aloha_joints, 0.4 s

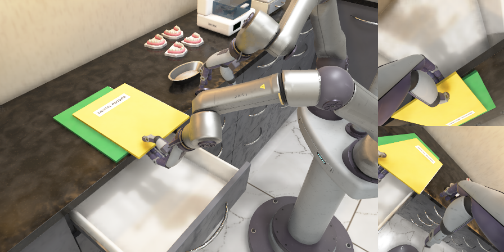R joints -45 39 86 -47 82 104, 501 -18 1034, -12 -2 -99, 70 -71 -7, 106, tips 16 -12 136, 28 115 137, 6 116 138, -18 116 134. L joints -9 49 69 11 32 131, 733 98 929, 69 -69 -20, 13 -15 98, 26, tips 17 -28 137, 24 -69 138, 6 -71 138, -14 -72 134. Camera 698 764 1592, -10 -74 -66, -99 13 0
[-0.160, 0.856, 1.213, 0.196, 0.561, 2.278, 0.24, 0.017, -0.028, 0.137, 0.024, -0.069, 0.138, 0.006, -0.071, 0.138, -0.014, -0.072, 0.134, -0.782, 0.688, 1.497, -0.826, 1.430, 1.807, 1.00, 0.016, -0.012, 0.136, 0.028, 0.115, 0.137, 0.006, 0.116, 0.138, -0.018, 0.116, 0.134]

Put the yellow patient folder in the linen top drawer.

[-0.170, 0.846, 1.242, 0.193, 0.543, 2.288, 0.09, 0.017, -0.036, 0.137, 0.023, -0.059, 0.138, 0.005, -0.063, 0.138, -0.013, -0.064, 0.134, -0.782, 0.689, 1.495, -0.825, 1.430, 1.806, 1.00, 0.016, -0.012, 0.136, 0.029, 0.115, 0.138, 0.005, 0.116, 0.138, -0.018, 0.116, 0.134]
